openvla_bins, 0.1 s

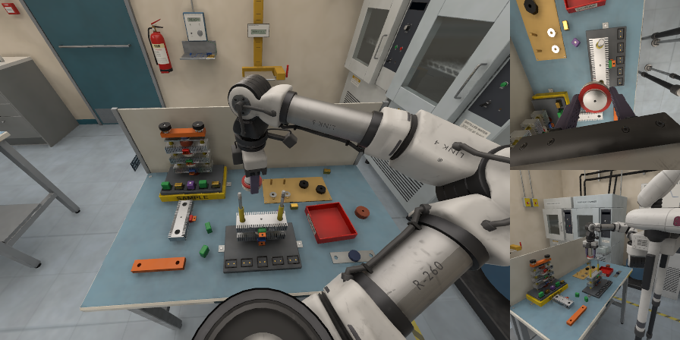R -7 28 496, 0 72 70, 19 69 -70, 52. Base. Camera 645, 0 -72 -69

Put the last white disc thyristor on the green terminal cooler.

133 145 139 129 133 132 92 128 128 128
